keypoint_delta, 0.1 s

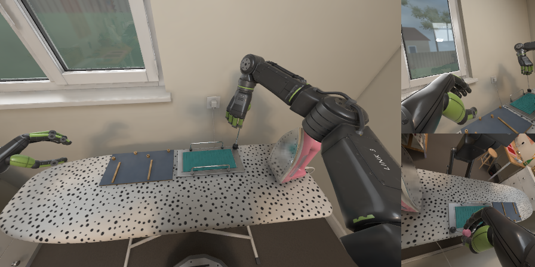R 173 391 488, 18 95 26, -51 31 -80, 14, tips 14 35 123, 21 63 125, 5 63 125, -13 60 121, -27 62 109. L -409 336 283, 64 63 44, -6 60 -79, 36, tips 15 -22 124, 21 -73 126, 4 -72 125, -13 -73 121, -28 -75 109. Base. Head -6 43. Camera 1432, 0 68 73, 100 0 0

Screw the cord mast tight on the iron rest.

R488500513524505454524496491t503509497i500494499m500498500r500498500l500498500 L500500500499503496500497504t500500500i500501499m500500500l500500500 E499500
